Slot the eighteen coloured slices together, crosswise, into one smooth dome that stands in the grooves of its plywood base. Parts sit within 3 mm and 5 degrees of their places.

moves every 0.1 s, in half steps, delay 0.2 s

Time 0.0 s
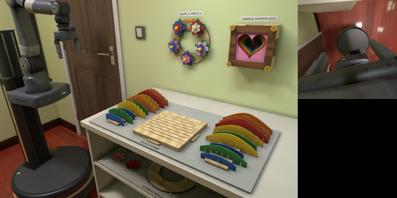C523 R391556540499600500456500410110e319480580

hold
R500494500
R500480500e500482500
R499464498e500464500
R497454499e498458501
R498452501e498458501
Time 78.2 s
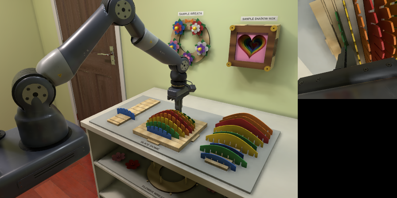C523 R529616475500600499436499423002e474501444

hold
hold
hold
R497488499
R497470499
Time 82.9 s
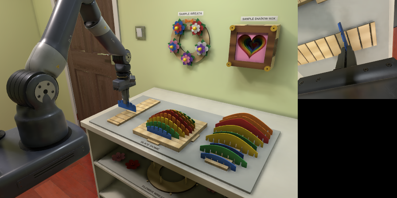C523 R470606498500600500436500423002e441482453

R601484469
R601488469498500497500
R602488468
R601488469498500497500
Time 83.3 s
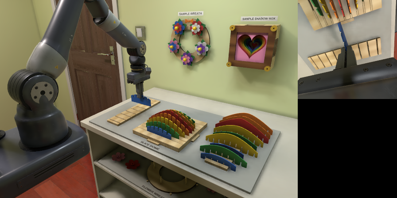C523 R489601493501600498436499423002e448483449

R601488469498500497500
R598490469498500497500
R598494469498500497500
R587512473
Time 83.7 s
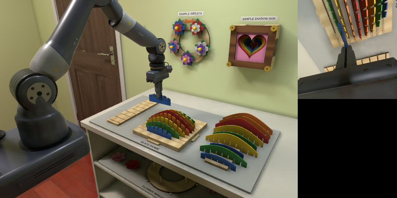C523 R511598486502600497436499423002e458487446

R571534478498500497500
R543552486
R519560493
R505554497
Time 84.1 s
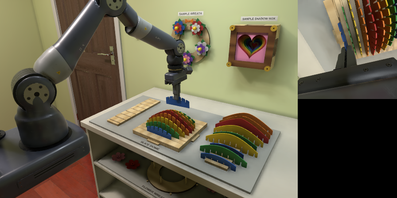C523 R531603480504600495436499423002e470498446

R500540500
R497522499
hold
hold
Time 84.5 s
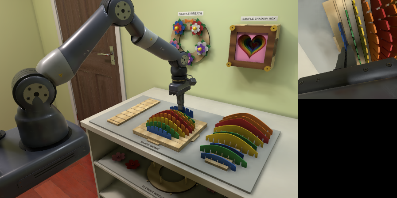C523 R533614479504600495436499423002e474503447

hold
hold
R499502498
R497504499
R497506499
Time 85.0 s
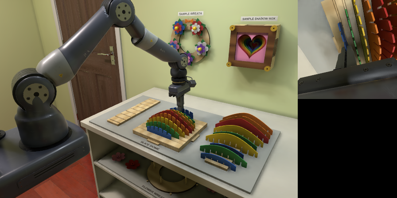C523 R533614479505600495436499423002e474503447

R497508499501500502500
R497508499
R497506499
R497506499503500501500
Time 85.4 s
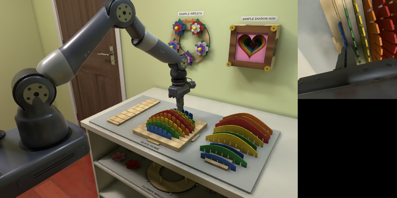C523 R532616480504600495436499423002e474504448

R497508499
R499508498503500505500
R502508499504500507500
R502508496506500506500
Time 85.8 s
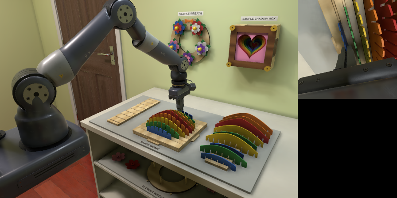C523 R532618480503600497436499423002e475505448

R501502497
hold
hold
R499498498500500500512
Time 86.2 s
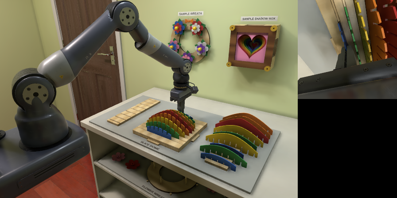C523 R533619479499600500436499423002e477507447

hold
hold
hold
hold
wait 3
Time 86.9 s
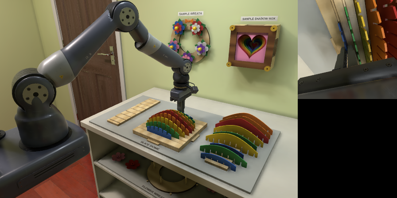C523 R533619479499600499436499423010e477507447

R499490498
R499472498
R499448498
R497426499
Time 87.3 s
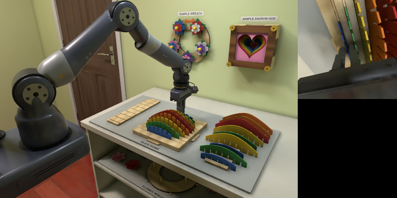C523 R533619479499600499436499423014e477506447

R497428499
R499444498
R499466498
hold
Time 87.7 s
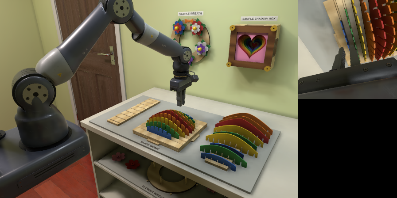C523 R533604479500600500436499423014e472498444

hold
hold
hold
hold
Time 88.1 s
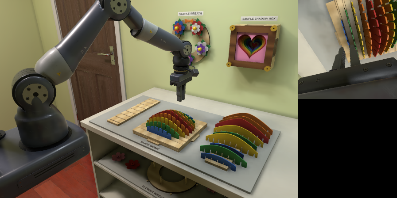C523 R533601479499600499436499423014e471497444

B500494500
B500483500
B499470500
B499459499
B499450499
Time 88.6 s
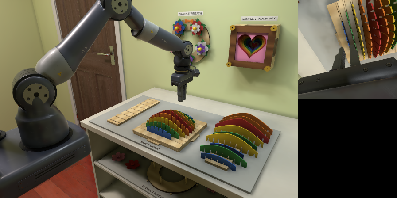C523 R535601478500600499436499423014e474497442

B499444499
B499440499
B499437499
B499438499
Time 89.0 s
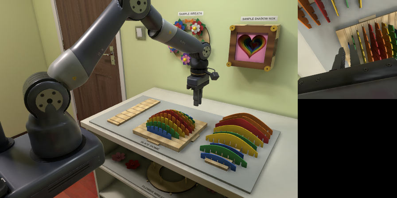C523 R554601461499600499436499423014e495497423

B499442499
B499446500
B499455500
B499465499
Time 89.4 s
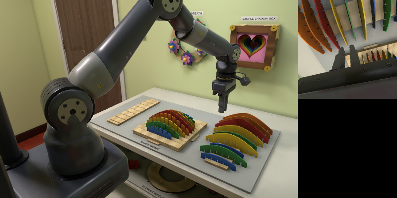C523 R575601443499600500435499424014e515497405

B499476499
B500487500
hold
hold
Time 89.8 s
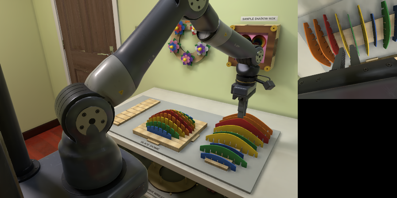C523 R585601434499600500435499424014e523497398

hold
hold
R499496498
R502488503497500495500
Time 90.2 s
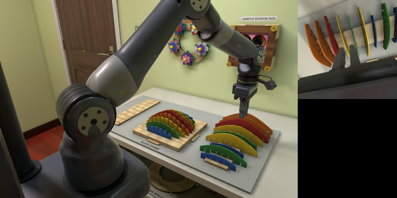C523 R585601434499600499435499424014e524497398

R509482511491500489500
R514494519484500482500
R520510525480498475500
R523518530478498471500
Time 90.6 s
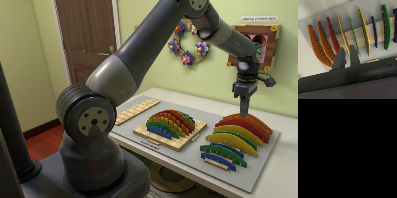C523 R587599435503600496435499424014e523497399

R521518527477500474500
R518520522483500480500
R513520513489500486500
R505512504
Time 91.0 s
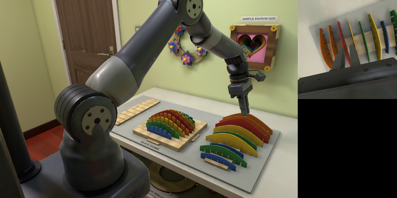C523 R591603441522596480436499423014e521503408

hold
R499498498
hold
R499500498
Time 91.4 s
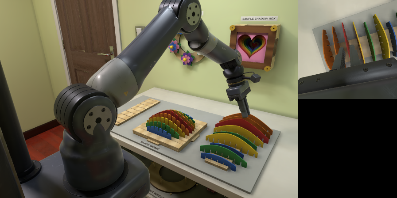C523 R593606443528593475436499423014e521506412

R500512500
R501524502501498497500
R501528502
R499524498500500500500
R499512498
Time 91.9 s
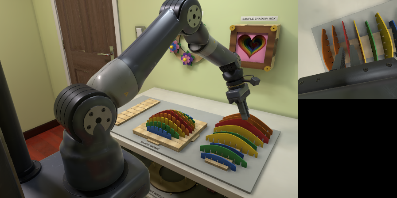C523 R594609443529593476436499423014e522508412

R499502498
R499500498500500500486
hold
R499498498
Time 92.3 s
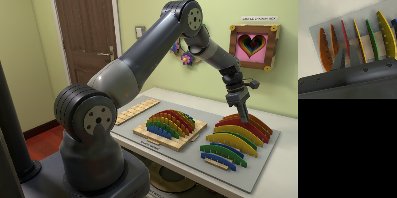C523 R594612443529593475436499423014e523510413

hold
R499494498
R499476498
R497454499502498499500
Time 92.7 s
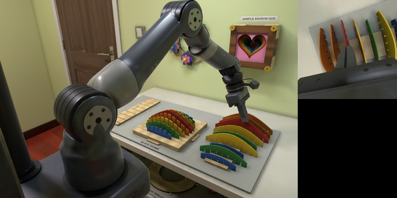C523 R594612443528593475436499423002e523510413

R483430503502490499500
R467420508500482500500
R454432514498472501500
R446454514498466501500
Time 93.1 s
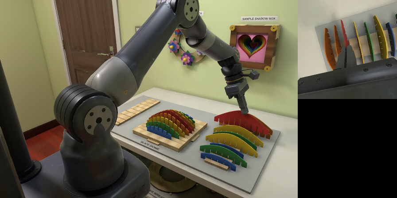C523 R590598444531593478442500419002e517500410

R444476515500464500500
R442486516501462502500
R440490517501462502500
R440490517500464500500
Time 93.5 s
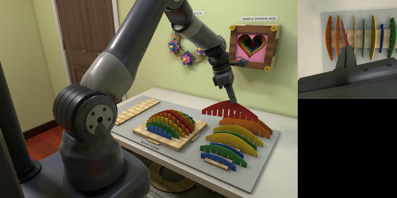C523 R578592448535593487467499406002e508489407

R440490517500464500500
R441490515501464502500
R441490515501462502500
R442490516500462500500
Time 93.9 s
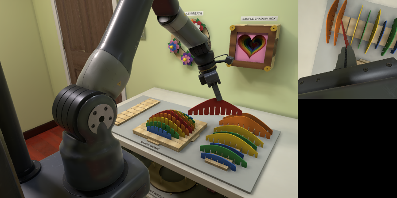C523 R567590452537593496491499400002e501484405

R440490517500464500500
R439490516501464502500
R439490516501462502500
R439492516500462500500
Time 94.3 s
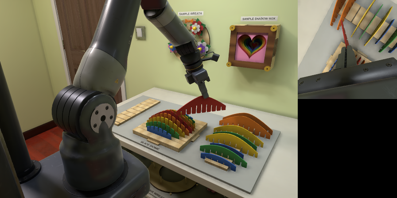C523 R552588457536593508523500403002e492478401

R439492516500464500500
R440490517501464502500
R439490516501464502500
R439490516500464500500
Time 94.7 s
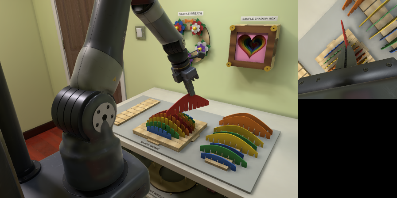C523 R540586460533593517546500411002e487475399

R439490516500462500500
R444494515501466502500
R457502510501474502500
R473508505500484500500
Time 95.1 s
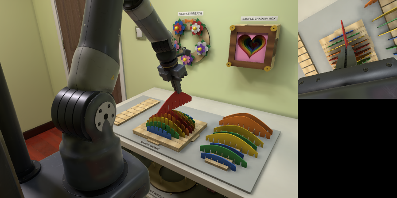C523 R527585464527593526569500428002e482472396

R488506503500492500500
R497502499
hold
hold
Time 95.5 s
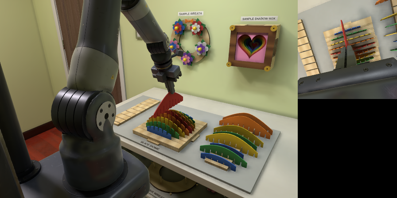C523 R522586466523593528577500436002e480472396

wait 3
R502500499
hold
hold
R501498497
hold
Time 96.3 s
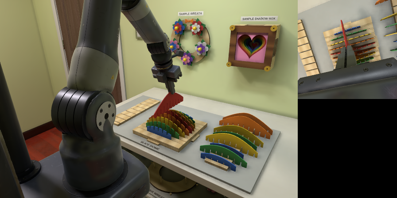C523 R522586466523593528577500436002e480472396

R501502497
R501510497498498497500
R501516497
R499518498499500498500
R499522498
R501528497
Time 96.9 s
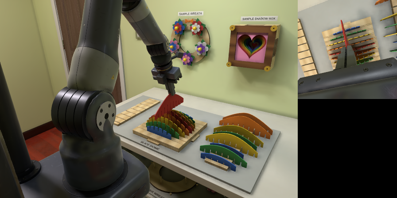C523 R522589466525593528577498436002e481473398

R501532497
R502536499
R500536500
R501536497
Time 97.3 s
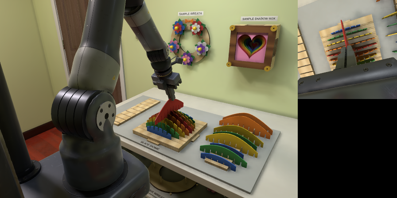C523 R522595466525593527577498436002e483476403

R501530497
R499528498
R499524498
R499520498
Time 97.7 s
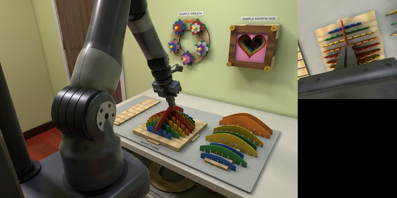C523 R522603466525593528577498436002e486479408

R501514497
hold
hold
hold
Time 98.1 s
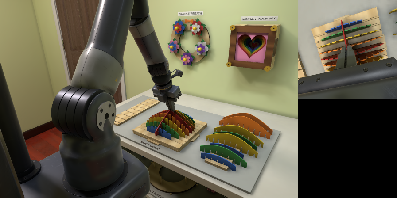C523 R522607466525593527577498436002e487481410

R499498498500500500510
R499498498500500500506
hold
hold
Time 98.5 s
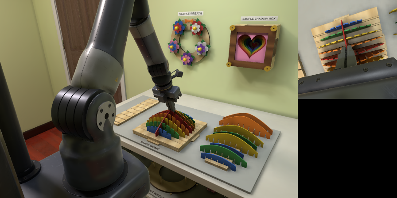C523 R522607466525593527577498436011e487481410

hold
hold
hold
R501478497
R505458497500502500500
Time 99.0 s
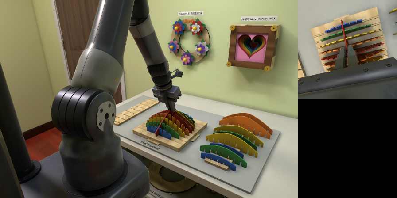C523 R522607466525593527577498436007e487481410

R524454493500514500500
R546462491500526500508
R558482488500532500500
R563498488500534500500
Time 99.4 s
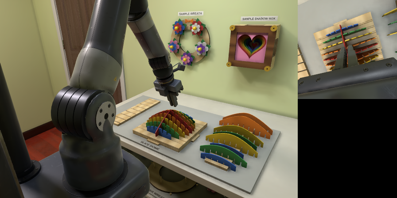C523 R526599465527593525572498431007e485478406

R565506488500536500500
R564506487502538499500
R564506487502536499500
R564506487500536500500
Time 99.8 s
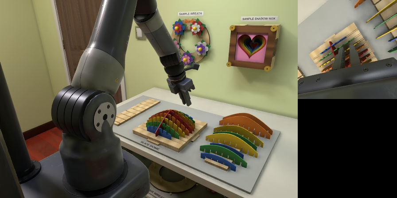C523 R541599462533593517548499412015e491480406

R563504488500536500500
R562504486500536500500
R563506485502536499500
R564506487501538497500
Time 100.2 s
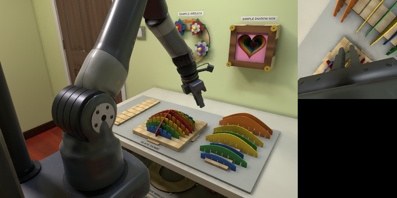C523 R555600459536593507522499402015e498485409

R563506485499538498500
R560504487500536500500
R562504486502536499500
R562506486502536499500
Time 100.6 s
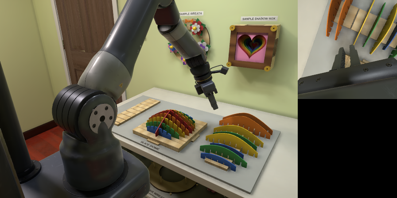C523 R568602457537593497497498400015e504490411

R562506486500536500500
R562504486500536500500
R560504487500536500500
R558504488502536499500
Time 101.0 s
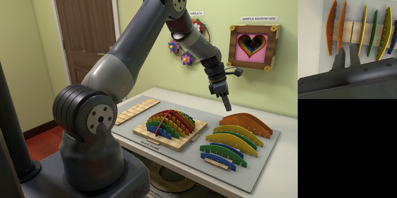C523 R583604454534593486466499406015e514500413

R557506486502536499500
R556506487499532498500
R543512490499524498500
R526516493500516500500
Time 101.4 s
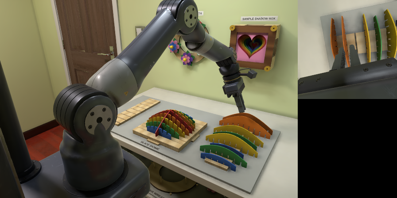C523 R596605451530593478442499419015e522511415

R511508495500508500500
hold
hold
hold
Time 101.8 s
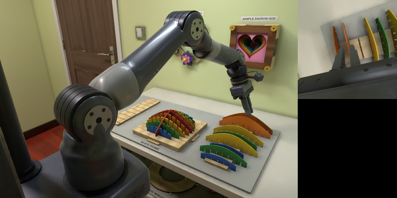C523 R600607450528593475436499423015e525516416

hold
hold
hold
R497498499
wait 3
R498510497
